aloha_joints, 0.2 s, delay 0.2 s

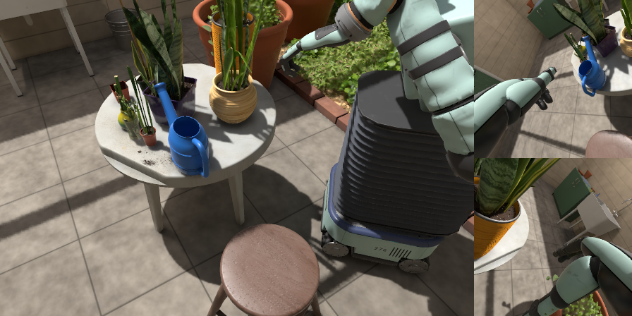R joints 61 100 -14 105 116 -92 58, 561 -393 961, 0 0 -100, 100 0 0, 81, tips 13 -10 103, 18 89 104, 3 90 105. L joints -17 90 86 123 141 -120 72, 387 405 1014, 0 0 -100, -100 0 0, 0, tips 54 -81 67, 20 -68 89, 4 -71 93. Torso joints 83. Camera 385 978 1366, 18 -67 -72, -97 -25 -1
[-0.288, 1.565, 1.498, 2.139, 2.465, -2.102, 1.265, 0.00, 0.054, -0.081, 0.067, 0.020, -0.068, 0.089, 0.004, -0.071, 0.093, 1.058, 1.745, -0.241, 1.838, 2.021, -1.611, 1.008, 1.00, 0.013, -0.010, 0.103, 0.018, 0.089, 0.104, 0.003, 0.090, 0.105, 0.083]

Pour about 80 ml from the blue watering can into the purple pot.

[-0.189, 1.406, 1.287, 2.194, 2.213, -1.793, 1.216, 0.00, 0.054, -0.081, 0.067, 0.020, -0.068, 0.089, 0.004, -0.071, 0.093, 1.059, 1.745, -0.241, 1.838, 2.021, -1.612, 1.008, 1.00, 0.013, -0.010, 0.103, 0.018, 0.089, 0.104, 0.003, 0.090, 0.105, 0.083]
